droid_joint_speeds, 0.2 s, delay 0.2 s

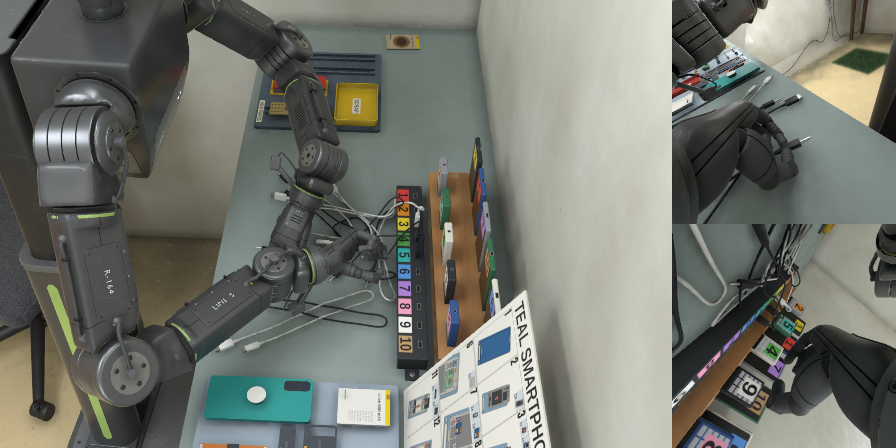R joints 8 39 -52 114 -52 -24 -1, 487 -83 105, 98 -12 -14, 12 99 0, 13, tips 14 21 91, 14 58 91, 5 37 63, -9 34 55, -18 32 50. L joints 38 33 -78 107 82 -61 -30, 270 2 16, -37 4 -93, 12 99 0, 0, tips 15 -29 90, 16 -47 92, 5 -37 54, -8 -35 48, -18 -34 44. Torso joints 794. Base. Camera 492 -991 1109, -7 70 -71, 99 11 0

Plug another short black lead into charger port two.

[0.00, 0.00, 0.00, 0.00, 0.00, 0.00, 0.00, 0.83, 0.000, 0.000, 0.000, 0.000, 0.000, 0.000, 0.000, 0.000, 0.000, 0.000, 0.000, 0.000, 0.000, 0.000, 0.000, -0.16, -0.24, 0.01, 0.01, -0.69, 0.22, 0.90, 1.00, 0.002, -0.006, -0.004, -0.001, 0.009, 0.002, 0.000, 0.003, 0.005, 0.000, 0.000, 0.000, 0.000, 0.000, 0.000, 0.000, 0.000, 0.000, 0.00]
